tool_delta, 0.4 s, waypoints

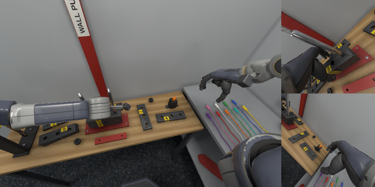R 289 364 332, -1 100 0, -46 0 89, 63, tips 16 7 125, 24 86 126, 6 86 126, -10 40 66, -22 39 59. L -194 524 335, -24 97 -3, 22 2 -98, 69, tips 15 -5 125, 24 -89 126, 7 -89 126, -10 -40 66, -22 -39 60. Base. Head -12 48. Camera 1416, 0 74 67, 100 0 0

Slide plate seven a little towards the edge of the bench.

R501500500500500500499t500500500i500500500m500500500r500500500l500500500 L524570469506508499499t500500500i500500500m500500500l500500500 B500500500
